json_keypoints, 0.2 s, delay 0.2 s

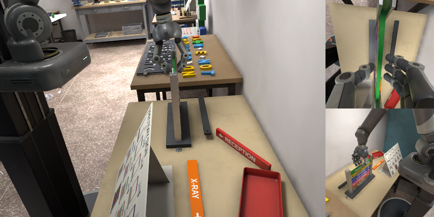R 456 251 278, 11 1 -99, 98 14 11, 26, tips 0 -26 176, 30 23 178, 0 23 178, -30 23 178. Base. Camera 610 -715 623, -19 86 -48, 98 17 -9
{"arm": {"points": [443.0, 250.1, 396.8, 433.6, 248.2, 275.0, 478.6, 254.6, 280.0], "thumb": [0.0, -25.5, 176.1], "index": [30.3, 23.4, 178.3], "middle": [0.0, 23.5, 178.3], "ring": [-30.3, 22.9, 178.2]}, "base": [0.0, 0.0, 0.000]}

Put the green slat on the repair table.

{"arm": {"points": [442.8, 249.4, 379.9, 439.8, 249.5, 258.9, 471.4, 253.8, 262.4], "thumb": [0.0, -17.3, 175.5], "index": [30.3, 15.7, 178.0], "middle": [0.0, 17.5, 178.1], "ring": [-30.3, 17.0, 178.1]}}
